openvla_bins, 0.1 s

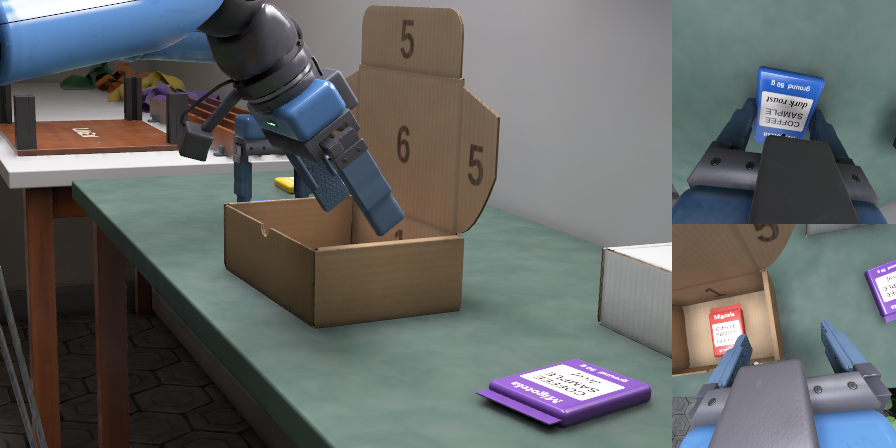R 18 -18 968, 49 76 43, 44 21 -88, 94. L -85 -25 1480, -2 98 20, 92 -7 39, 73. Base. Camera 300, 2 -98 -21

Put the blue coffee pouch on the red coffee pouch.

128 128 128 128 128 128 255 128 124 127 128 128 128 191 128 128 128
